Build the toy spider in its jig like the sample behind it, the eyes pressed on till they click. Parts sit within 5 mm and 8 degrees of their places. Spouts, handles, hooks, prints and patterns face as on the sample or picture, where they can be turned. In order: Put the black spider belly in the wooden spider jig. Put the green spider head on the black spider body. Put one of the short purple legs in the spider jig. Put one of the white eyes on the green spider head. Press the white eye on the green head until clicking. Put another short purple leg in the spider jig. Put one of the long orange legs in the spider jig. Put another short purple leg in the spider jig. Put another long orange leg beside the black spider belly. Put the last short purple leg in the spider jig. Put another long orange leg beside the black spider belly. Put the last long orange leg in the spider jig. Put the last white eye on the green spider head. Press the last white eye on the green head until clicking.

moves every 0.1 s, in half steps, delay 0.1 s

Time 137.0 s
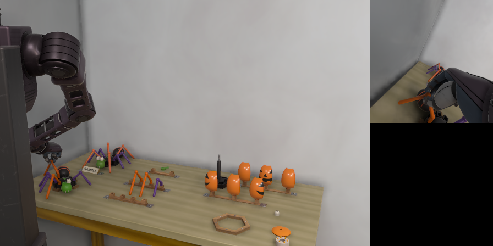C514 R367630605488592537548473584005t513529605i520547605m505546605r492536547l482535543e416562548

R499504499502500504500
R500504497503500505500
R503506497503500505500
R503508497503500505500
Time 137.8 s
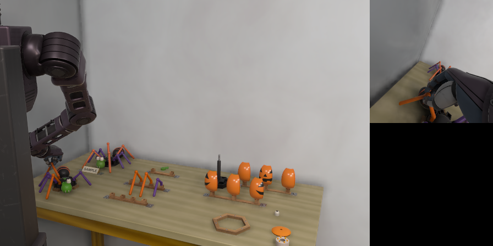C514 R367632604483591539549473583005t513529605i520547605m505546605r492536547l482535543e416564546

hold
R499502499499500499500t499513495i498494498m499491495
R499506499498500496500t499514495
R500508500498500496500
R501506499498500496500
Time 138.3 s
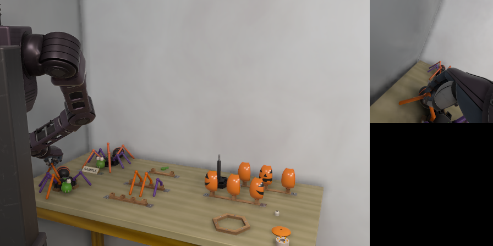C514 R367633604485591538549473583005t513529605i520547605m505545605r492536547l482535543e416564546

R501504499
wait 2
Rt499510497i499496499m500493497
Rt500504499i500499500m500498499
Rt500499500i500501500m500501500
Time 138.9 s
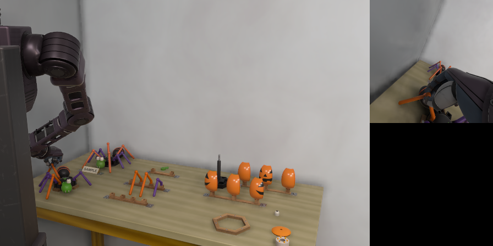C514 R367634605486591538548473583005t513529605i520547605m505545605r492536547l482535543e415565546

Rt500497500i500503500m500503500
Rt499495500i500505500m500505500
Rt499489499i500511499m500514499r500499503l500498502
Rt499493500i500509500m500511500l500499502
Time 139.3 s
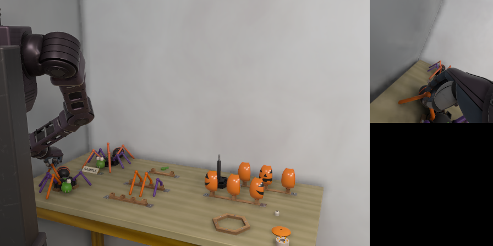C514 R367634604486592538548473583011t513526605i520551606m505548605r492536547l482535543e415565546

Ri500506500r500498506l500498505
hold
Rr500500503l500500502
R500496497499502501500r500500503l501500501
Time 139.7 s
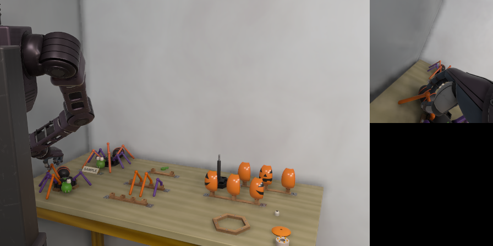C514 R367634604486592538548473583028t512519605i520559605m505559605r492534552l482533547e415565546

R504484493496508504500r500500502l501500501
R512470489492516509500
R532456485489522512500r500500501l500500502e545478521
R550452483487526515500e551438545
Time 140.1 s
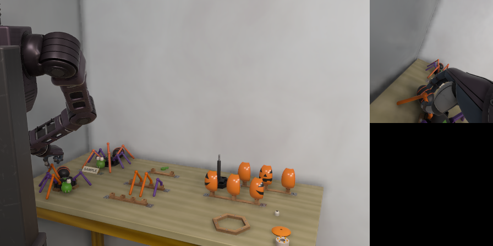C514 R368631603485592536554477581028t512519605i520559605m505559605r492534555l482533549e418564547

R577456480485530514500e557412553
R598464480484532512500e568410544
R609474479481532513500e582436522
R609482479481532513500e592458501
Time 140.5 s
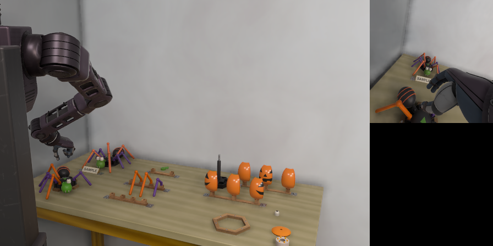C514 R383622600482594530571491570028t512519605i520559605m505559605r492534555l482533550e430549555

R609488479481532513500e593472489
R609490479481530510500e589476480
R609492479481530510500e586478475
R606494479482530508500e579478471
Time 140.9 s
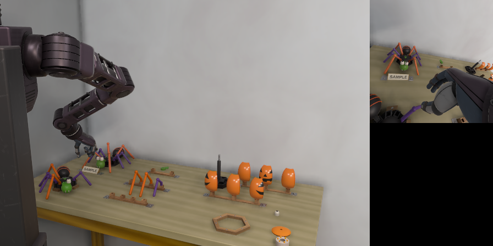C514 R406620595479595522585506553028t512519605i520559605m505559605r492534555l482533550e449542554

R606498479481532507500e573480469
R608500481479532506500e567480466
R605500481479532506500e560482465
R608502481480532504500e556482464
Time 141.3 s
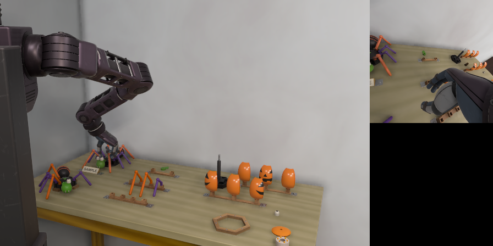C514 R428619591478597513593517531028t512519605i520559605m505559605r492534555l482533550e464538548

R608504481480532504500
R608508481480530501500
R606510479479530500500e526488480
R604516479480532498500e515490489
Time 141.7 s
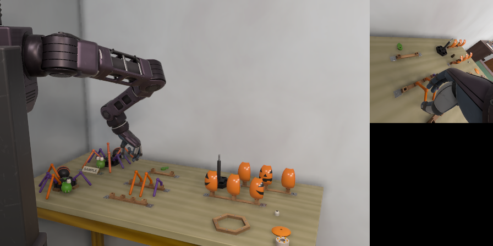C514 R451620587477597505597523506028t512519605i520559605m505559605r492534555l482533550e475536540

R597522484480532498500e504500496
R590532483480532496500
R566538486480530493500
R540540488480528493500
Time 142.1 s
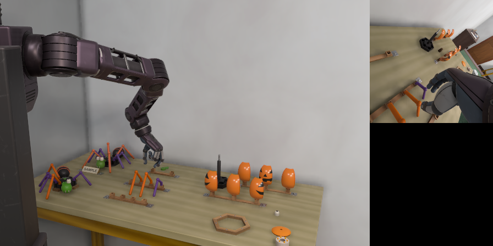C514 R472625583477597495596521481028t512519605i520559605m505559605r492534555l482533550e476536539

R515536492484524494500
R502530494490518494500
R498516496496510496500e474516514
hold
